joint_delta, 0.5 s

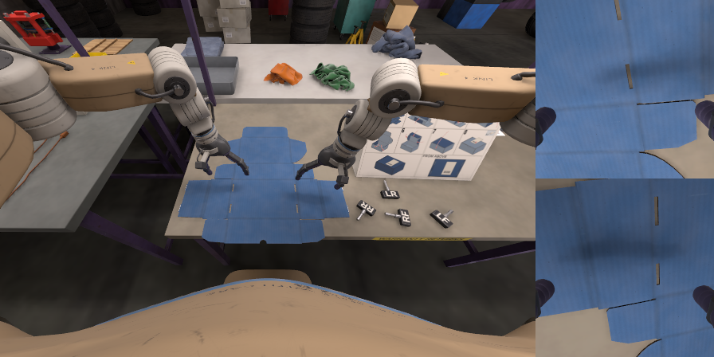R joints 96 27 -101 98 -70 5 79, 407 -158 87, 2 19 -98, 14 97 19, 112, tips 0 -65 147, 0 64 147. L joints 96 16 -102 78 -72 11 56, 445 132 86, -1 -16 -99, 13 98 -16, 113, tips 0 65 147, 0 -64 147. Torso joints 492. Base. Head 0 55. Camera 95 1 550, 57 0 -82, 0 -100 0

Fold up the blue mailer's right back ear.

R488475480415521515424467t500513499i500479498 L526345441501516467711477t500489500i500516500 T502 B500500500
